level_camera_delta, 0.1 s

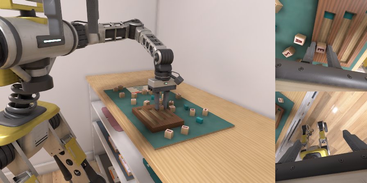R -110 4 360, 0 100 0, -26 0 -97, 110. L 105 320 729, 0 100 0, -90 0 -43, 30. Base. Camera 365, 1 33 94, 100 -2 0

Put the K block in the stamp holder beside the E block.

L500494500500500500500
